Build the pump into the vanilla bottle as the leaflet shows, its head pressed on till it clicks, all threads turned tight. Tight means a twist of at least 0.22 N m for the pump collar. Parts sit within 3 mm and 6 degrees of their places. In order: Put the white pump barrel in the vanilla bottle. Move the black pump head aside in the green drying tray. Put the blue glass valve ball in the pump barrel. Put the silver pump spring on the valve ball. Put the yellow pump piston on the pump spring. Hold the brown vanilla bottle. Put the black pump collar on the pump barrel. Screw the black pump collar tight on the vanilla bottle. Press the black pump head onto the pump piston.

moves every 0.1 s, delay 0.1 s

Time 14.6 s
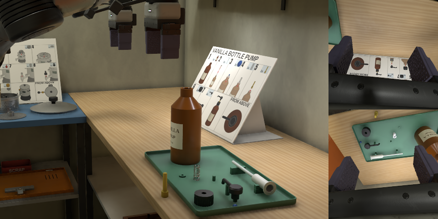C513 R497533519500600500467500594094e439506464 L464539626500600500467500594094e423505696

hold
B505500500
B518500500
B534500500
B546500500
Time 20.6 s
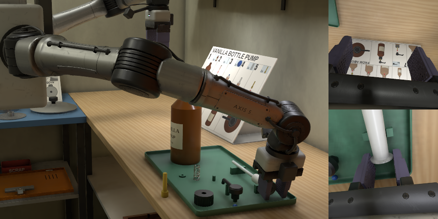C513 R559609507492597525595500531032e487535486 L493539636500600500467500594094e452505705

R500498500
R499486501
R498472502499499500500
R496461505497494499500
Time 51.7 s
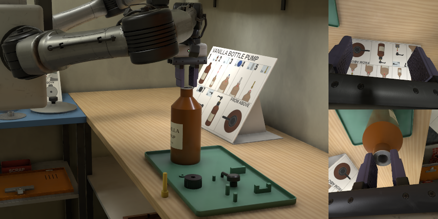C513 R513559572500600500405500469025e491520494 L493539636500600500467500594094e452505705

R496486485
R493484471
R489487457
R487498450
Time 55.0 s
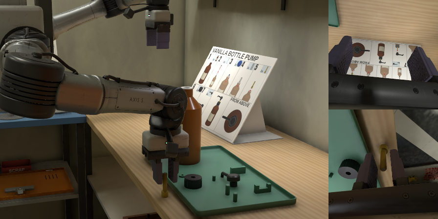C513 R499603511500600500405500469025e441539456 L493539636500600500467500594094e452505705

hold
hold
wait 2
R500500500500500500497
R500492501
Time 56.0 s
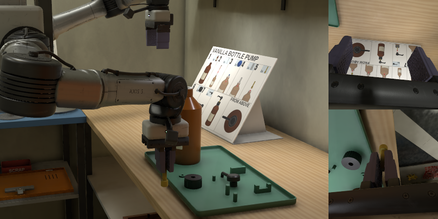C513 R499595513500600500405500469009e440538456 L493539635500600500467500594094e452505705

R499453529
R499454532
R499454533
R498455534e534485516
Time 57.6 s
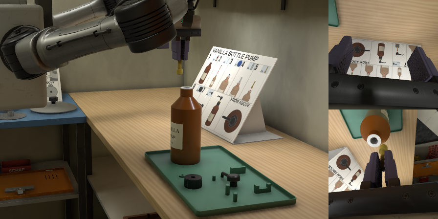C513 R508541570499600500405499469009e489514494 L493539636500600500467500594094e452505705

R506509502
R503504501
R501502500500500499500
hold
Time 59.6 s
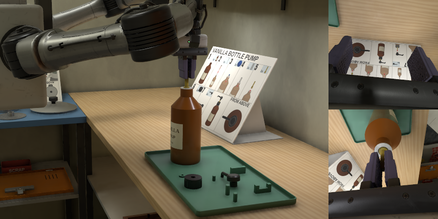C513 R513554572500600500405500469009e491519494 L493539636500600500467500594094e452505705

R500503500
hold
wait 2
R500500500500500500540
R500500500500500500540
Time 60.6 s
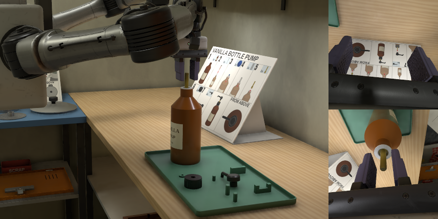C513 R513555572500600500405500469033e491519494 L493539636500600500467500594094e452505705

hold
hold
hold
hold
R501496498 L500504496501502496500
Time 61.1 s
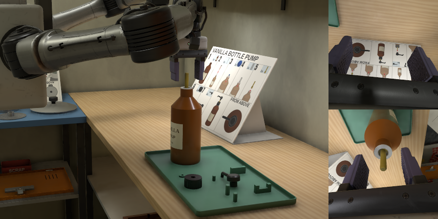C513 R513555572500600500405500469056e491519494 L493539636500600500467500594094e452505705

R503488494 L501511488503506490500
R507492484500499500500 L501518480504510484500
R512506472500498500500 L502523474505514479500
R515520464500498500500e483512476 L502525471504515475500
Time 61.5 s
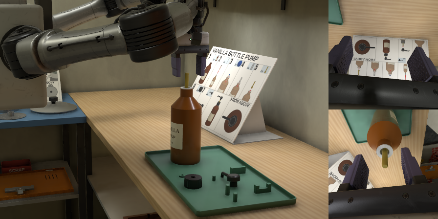C513 R515552569500600500405500468056e490519492 L493543631513599503475500597094e453505703

R515526464500498500500 L502525469503516474500
R515528466500497500500 L502525469501516474500
R514530466500497500500 L503525469500515474500
R512531467500498499500 L502524469498515474500
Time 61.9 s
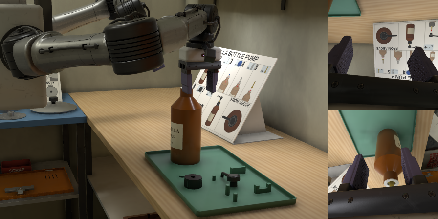C513 R521560556500600500406500466056e483525483 L494553620545589503495500600094e457507698

R508533467500498500500 L501523468496516474500
R503534469500498500500 L501523468495516475500e512524485
R498535470500498500500 L502523467494515475500
R493536472500497499500 L502522466492515475500
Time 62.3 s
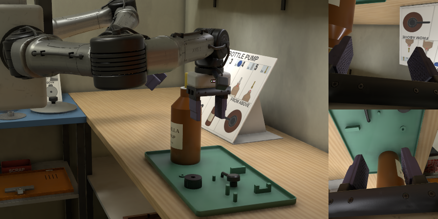C513 R525574542500600500407500462056e476531475 L495563607574566486518500598094e462515692

R489537474 L502522466491515475500
R485534478500498500500e488507491 L502521467490515476500e507545488
R484529483500498500500e491502494 L503519468489515477500e504544488
R486523487500498500500e485504491 L505516473490512482500e502537489
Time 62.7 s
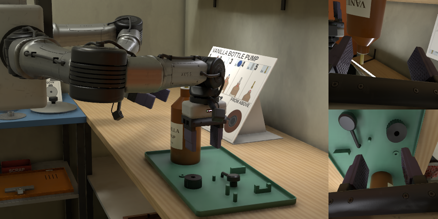C513 R521591529500600500409500459056e467535469 L496573590587529460542500591094e467533685

R489515491 L507512480494507490500
R493509495 L508507488497503496500
R497504499 L507502493499501498500
R499502500 L505501497
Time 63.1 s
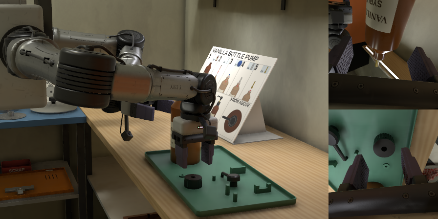C513 R516598525500600500410500457056e463537466 L498578581584509447553501585094e467544681

hold
hold
hold
R500512500 L510500495
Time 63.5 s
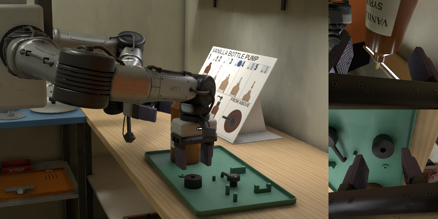C513 R516599525500600500410500457056e462537466 L500579580584508447553500585094e468545680

R501522500 L520500488e503497488
R501525500 L527500483e504496483
R501521500 L528499482
R500514500 L524500485
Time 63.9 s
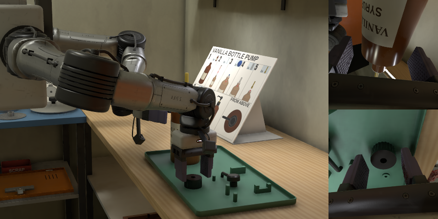C513 R516606525500600500410500457056e464538466 L507579576584508447553500585094e469544676

R499508500 L518501489
L511501493
L506500496
hold
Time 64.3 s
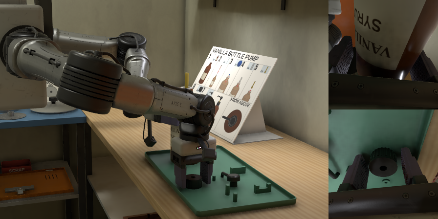C513 R516610525500600500410500457056e464539467 L515579571584508447553500585094e469545671

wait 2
R500500500500499500460 L500500500500500500481
R500500500500499500460
R500500500500500500460
hold
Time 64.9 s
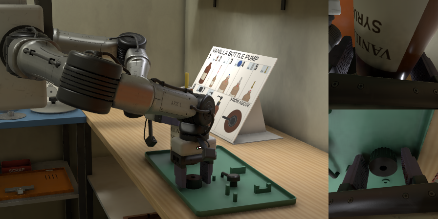C513 R516610525500600500410500456056e464539467 L516579570584509447553500585094e469545671

R500500500500500500460
R500500500500500500460
R500500500500500500490
R500500500500500500490
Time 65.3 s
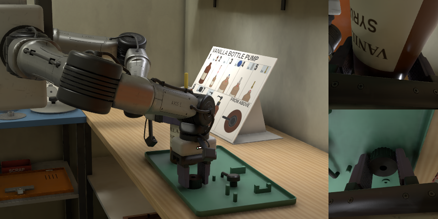C513 R516610525500600500410500457041e464539467 L516579570584509447553500585084e469545671

R500493501500499500490
R500482504500496500500
R500471508500489500500
R499465513500480500500
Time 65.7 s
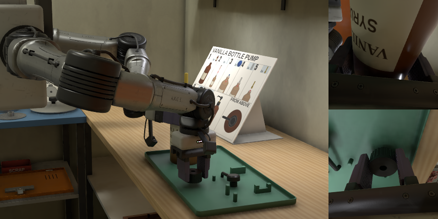C513 R516605527500600500412500453041e464538467 L516579570584509447553500585084e469545671

R499462516500474500500
R499462518500472500500
R499462519500472500500
R499463519500472500500e512489509
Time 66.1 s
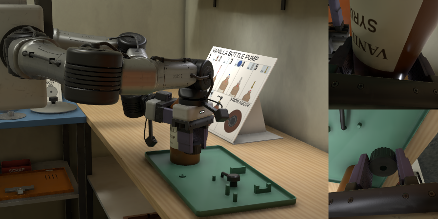C513 R515589533500600500436500423041e466536468 L516579570584509447553500585084e469545671

R499463519500472500500e513487510
R499463520500472500500
R499463520499472501500
R499463520500472501500
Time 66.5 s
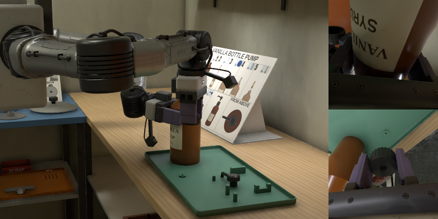C513 R515573542500600500473500404041e471531471 L516579570584509447553500585084e469545671

R499463520500472500500
R499463520500472500500
R499464521500472500500
R499465522500473500500e515482517
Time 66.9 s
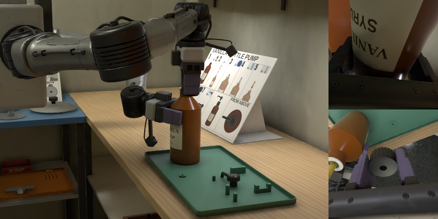C513 R514557550500600500514500401041e478526477 L516579570584509447553500585084e469545671

R499466524500473500500e516481520
R499467525500472500500e517482523
R499470528500472500500e517483524
R499476530500474500500
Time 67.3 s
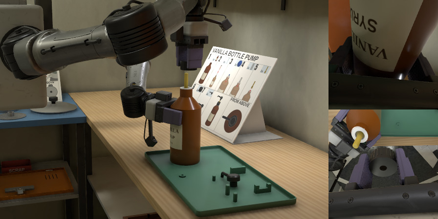C513 R514543561500600500553500415041e485519486 L516579570584509447553500585084e469545671

R499486527500479500500
R499497520500486500500
R499502512500491500500
R500503506500495500500
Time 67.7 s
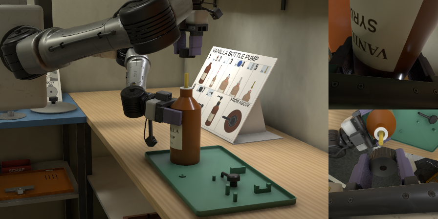C513 R513538571500600500573500432041e491514495 L516579570584509447553500585084e469545671

R500502503
hold
R500500500500500500500
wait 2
R499510499
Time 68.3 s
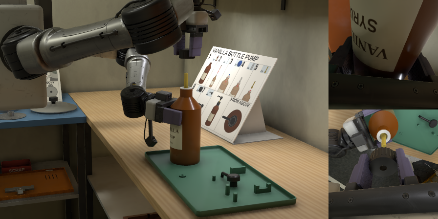C513 R513538572500600500576500435041e492514497 L516579570584509447553500585084e469545671

R498521498
R498528498
R499528499e499510495
R500525500e499507496
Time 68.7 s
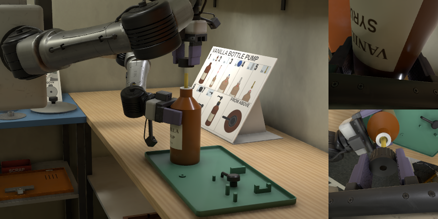C513 R513544572500600499576500435041e492518495 L516579570584509447553500585084e469545671

R500520500
R500518500
R500517500
R500516500
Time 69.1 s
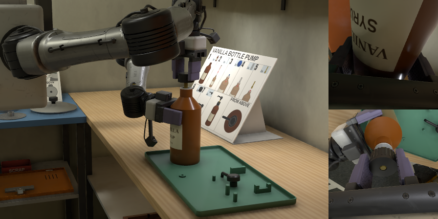C513 R513555572500600499576500435041e491521494 L516579570584509447553500585084e469545671

R500513500
R500508500
R499507500500503500500
R499503500500521500500
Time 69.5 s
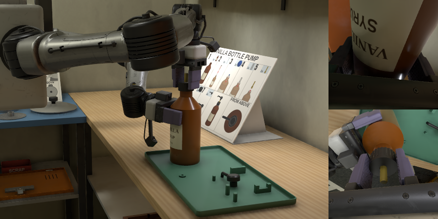C513 R513561572500600500576500435041e492523494 L516579570584509447553500585084e469545671

R499502500500542500500
R499502500500552500500e499495500
R499502500500553500500
R499502500500554500500
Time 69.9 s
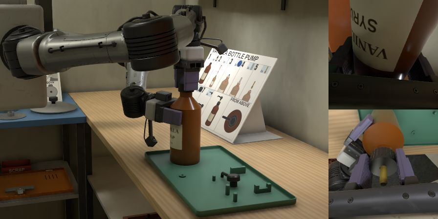C513 R513561572500600500545500410041e491523494 L516579570584508447553500585084e469545671

R499501500500554500500
R499501500500554500500e499496500
R499501500500554500500
R499501500500554500500
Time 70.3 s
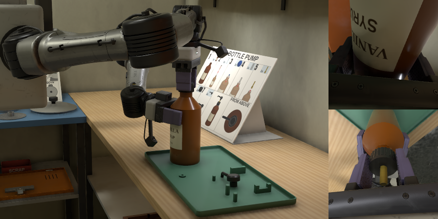C513 R513561572500600500459500409041e491522493 L516579570584509447553500585084e469545671

R499501500500553500500e499495500
R499501500500554500500
R499501500500554500500
R499501500500553500500
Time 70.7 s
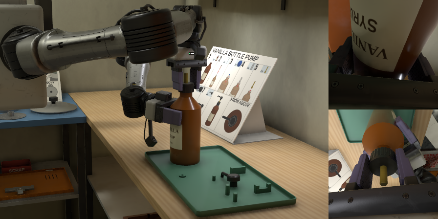C513 R513561572500600500407500464041e491520493 L516579570584508447553500585084e469545671

R499501500500554500500e499495500
R499501500500554500500
R499501500500553500500
R499501500500553500500e499495501
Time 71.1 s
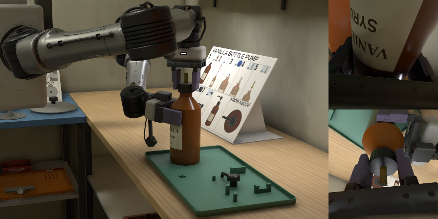C513 R513561572500600500409500541041e490518493 L516579570584508447553500585084e469545671

R499501500500553500500
R499501500500553500500
R499501500500553500500
R499501500500554500500e499495501
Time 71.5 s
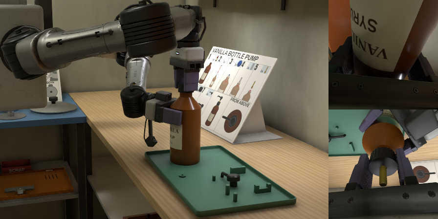C513 R513561572500600500455500590041e490517493 L516579570584508447553500585084e469545671

R499501500500554500500
R499501500500553500500
R499501500500553500500e499495500
R499501500500553500500
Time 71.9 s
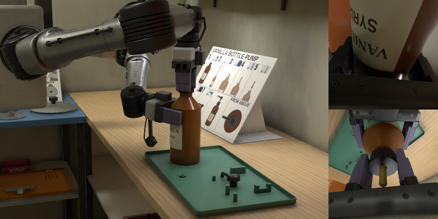C513 R513561572500600500541500591041e490516493 L516579570584508447553500585084e469545671

R499501500500553500500
R499501500500553500500e499495501
R499501500500550500500
R499501500500532500500
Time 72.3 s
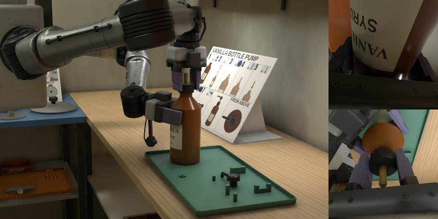C513 R513561572500600500593500536041e489513494 L516579570584508447553500585084e469545671

R499500500500512500500
hold
hold
R500501500500499501511
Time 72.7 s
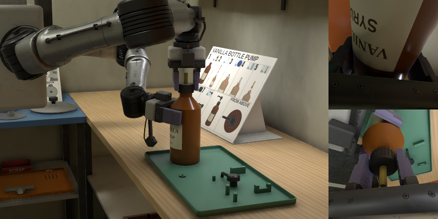C513 R513561572501600500600499508041e489513494 L516579570584508447553500585084e469545671

hold
hold
R499500500500500500500
hold
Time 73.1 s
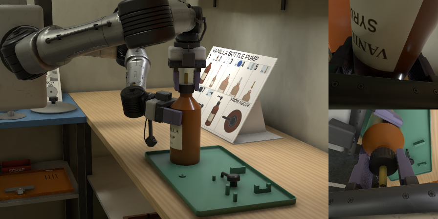C513 R513562572500600500600500508046e489513494 L516579570584509447553500585084e469545671

hold
R500500500500496500500
R500500500500477500500
R500500500500456500500
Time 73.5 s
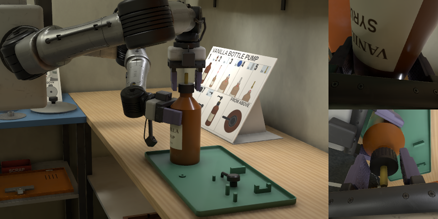C513 R513562572500600500600500510052e489513494 L516579570584509447553500585084e469545671

R500500500500446500500e501502501
R500500500500445500500
R500499500500444500500
R500500500500444500500
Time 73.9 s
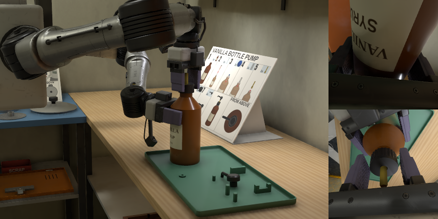C513 R513561572500600500561500579052e490514494 L516579570584509447553500585084e469545671

R500500500500445500500e500502499
R500500500500444500500
R500500500499444500500
R500500500499445500500
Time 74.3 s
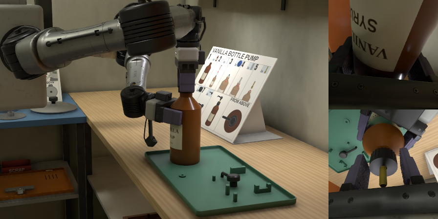C513 R513561572500600500483500599052e490516493 L516579570584509447553500585084e469545671

R500500500500444500500e500502499
R500500500500444501500
R500500500500445500500
R500500500500444500500
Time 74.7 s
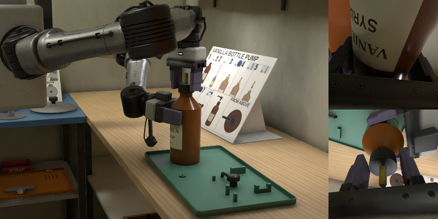C513 R513561572500600500423500563052e490518493 L516579570584509447553500585084e469545671

R500500500500444500500e500502499
R500500500500445500500
R500500500500445500500
R500501500500444500500e501503501
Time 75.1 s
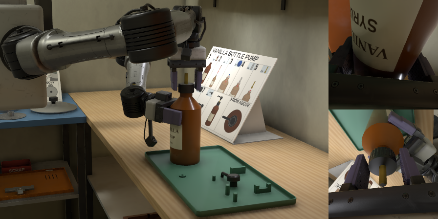C513 R513561572500600500403500477052e491520493 L516579570584509447553500585084e469545671

R500500500500444500500
R500500500500444500500
R500500500500445500500e501503501
R500500500500444500500
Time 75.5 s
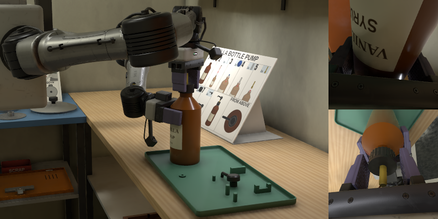C513 R513561572500600500451500413052e491522493 L516579570584509447553500585084e469545671

R500500500500444500500
R500500500500445500500e500502499
R500500500500444500500
R500500500500444500500
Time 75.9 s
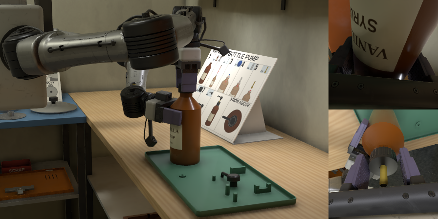C513 R513561572500600500520500402052e491523493 L516579570584509447553500585084e469545671

R500500500500445500500e500502499
R500500500500448500500
R500500500500467500500
R500501500500488500500
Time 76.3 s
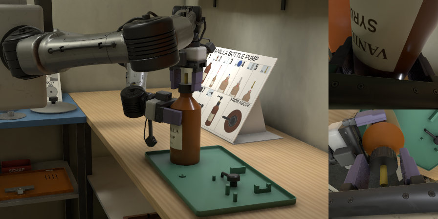C513 R513561572500600500588500452052e492524494 L516579570584509447553500585084e469545671

R500500500
hold
R500500500500500500460
R500500500500500500460
R500500500500500500460
hold
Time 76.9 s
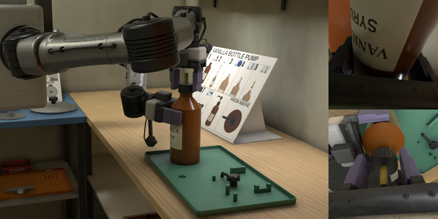C513 R513561572500600500590500456052e492524494 L516579570584509447553500585084e469545671

hold
R500500500500500500460
R499500500500500500490
R499500500500500500490
R500500500500504500490
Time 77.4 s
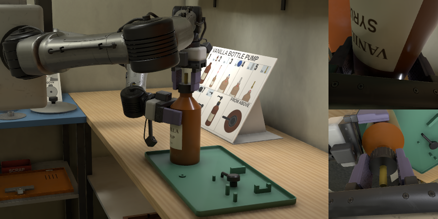C513 R513561572500600500590500456041e492524494 L516579570584508447553500585084e469545671

R500500500500523500500
R500500500500544500500
R500500500500553500500e499495500
R500500500500555500500
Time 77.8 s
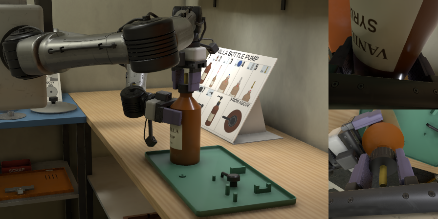C513 R513561572500600500578500437041e492524494 L516579570584509447553500585084e469545671

R500500500500556500500
R500500500500556500500e499496499
R500500500500556500500
R500500500500556500500
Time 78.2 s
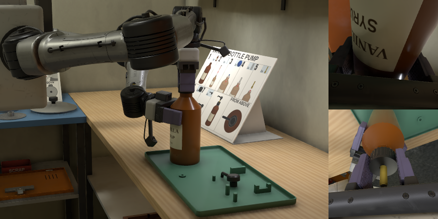C513 R513562572500600500498500400041e491522493 L516579570584509447553500585084e469545671

R500500500500556500500e499496500
R500500500500556500500
R500500500500555500500
R500500500500555500500e499495500
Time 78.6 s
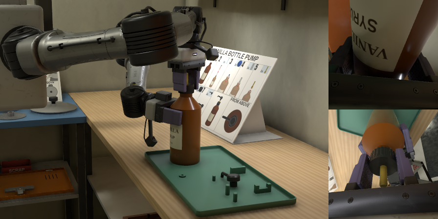C513 R513562572500600500425500434041e491521493 L516579570584509447553500585084e469545671

R500500500500556500500
R500500499500556500500
R500500499499556500500
R500500500499556500500e499493500
